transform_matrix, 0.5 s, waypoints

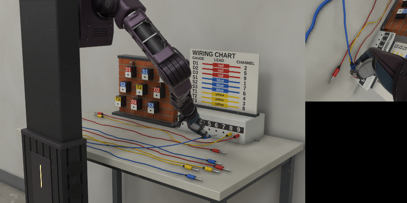R 393 -289 59, 50 -59 -63, 47 80 -38, 3, tips 13 29 104, 13 50 105, 5 38 53, -9 36 47, -19 35 42. Base. Camera -912 -1335 561, 68 70 -22, 72 -70 0
matrix: -0.730 0.467 0.499 0.393 0.106 0.798 -0.593 -0.289 -0.675 -0.380 -0.632 0.059; gripper: 0.003; thumb: 0.013 0.029 0.104; index: 0.013 0.050 0.105; middle: 0.005 0.038 0.053; ring: -0.009 0.036 0.047; little: -0.019 0.035 0.042
base: 0.000 0.000 0.000

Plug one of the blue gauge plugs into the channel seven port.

matrix: -0.757 -0.008 0.654 0.477 -0.354 0.846 -0.399 -0.264 -0.550 -0.533 -0.643 0.040; gripper: 0.000; thumb: 0.015 0.041 0.100; index: 0.015 0.039 0.101; ring: -0.009 0.035 0.047; little: -0.018 0.035 0.043
